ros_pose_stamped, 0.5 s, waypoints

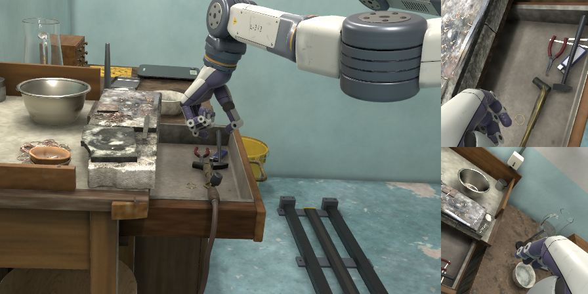R 537 -285 359, 0 0 -100, 100 0 0, 96, tips 15 -12 123, 21 106 124, 4 106 125, -13 107 122, -28 104 102. L 610 -8 107, -36 20 -91, -82 40 41, 26, tips 16 -19 108, 16 -76 109, 6 -43 74, -10 -40 66, -21 -39 60. Base. Camera 554 906 442, 5 -93 -36, -99 -9 8
right_pose: {position: {x: 0.5371, y: -0.2846, z: 0.3587}, orientation: {x: -0.707, y: -0.707, z: 0.000, w: 0.000}}
right_gripper: {position: 0.0960}
right_thumb: {thumb_x: 0.0150, thumb_y: -0.0120, thumb_z: 0.1231}
right_index: {index_x: 0.0211, index_y: 0.1056, index_z: 0.1242}
right_middle: {middle_x: 0.0040, middle_y: 0.1063, middle_z: 0.1253}
right_ring: {ring_x: -0.0125, ring_y: 0.1067, ring_z: 0.1216}
right_little: {little_x: -0.0281, little_y: 0.1043, little_z: 0.1022}
left_pose: {position: {x: 0.6101, y: -0.0075, z: 0.1069}, orientation: {x: 0.515, y: -0.831, z: -0.182, w: 0.103}}
left_gripper: {position: 0.0261}
left_thumb: {thumb_x: 0.0161, thumb_y: -0.0186, thumb_z: 0.1075}
left_index: {index_x: 0.0158, index_y: -0.0763, index_z: 0.1094}
left_middle: {middle_x: 0.0059, middle_y: -0.0431, middle_z: 0.0738}
left_ring: {ring_x: -0.0099, ring_y: -0.0400, ring_z: 0.0664}
left_little: {little_x: -0.0210, little_y: -0.0394, little_z: 0.0598}
base: {forward: 0.0000, left: 0.0000, turn_left: 0.000}

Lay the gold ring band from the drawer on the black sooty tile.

right_pose: {position: {x: 0.5371, y: -0.2844, z: 0.3587}, orientation: {x: -0.707, y: -0.707, z: 0.000, w: 0.000}}
left_pose: {position: {x: 0.6250, y: -0.0071, z: 0.0948}, orientation: {x: 0.374, y: -0.917, z: -0.131, w: 0.038}}
left_gripper: {position: 0.0144}
left_thumb: {thumb_x: 0.0169, thumb_y: -0.0269, thumb_z: 0.1049}
left_index: {index_x: 0.0183, index_y: -0.0639, index_z: 0.1047}
left_middle: {middle_x: 0.0058, middle_y: -0.0431, middle_z: 0.0725}
left_ring: {ring_x: -0.0099, ring_y: -0.0400, ring_z: 0.0654}
left_little: {little_x: -0.0213, little_y: -0.0386, little_z: 0.0582}
base: {forward: 0.0000, left: 0.0002, turn_left: 0.000}
